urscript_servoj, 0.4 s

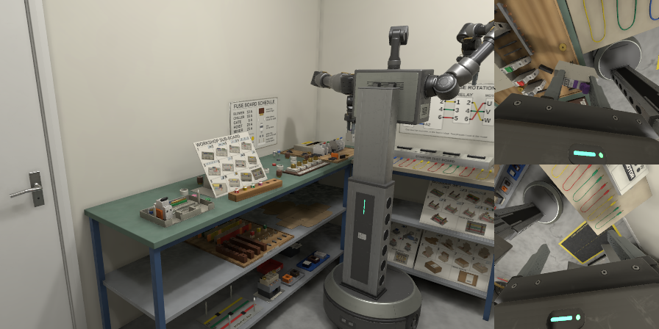R joints -30 147 60 116 -77 47 100, 420 -259 531, 0 0 -100, 90 -44 0, 110. L joints 99 64 -115 127 -74 -7 -59, 380 400 194, 0 0 -100, -50 -87 0, 44. Torso joints 902. Base. Camera -1957 -839 635, 70 67 -25, 69 -73 -1
servoj([-0.5198, 2.5583, 1.0545, 2.0170, -1.3382, 0.8177, 1.7509]) # right
rq_move(0) # right
servoj([1.7314, 1.1237, -2.0020, 2.2222, -1.2980, -0.1163, -1.0283]) # left
rq_move(153) # left
set_torso([0.902])
set_base([0.000, 0.000, 0.0000])

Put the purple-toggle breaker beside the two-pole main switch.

servoj([-0.5120, 2.5533, 1.0618, 2.0317, -1.3376, 0.8206, 1.7640]) # right
servoj([1.7349, 1.1318, -2.0016, 2.2355, -1.3009, -0.1198, -1.0230]) # left
rq_move(176) # left
set_base([-0.008, 0.000, 0.0063])
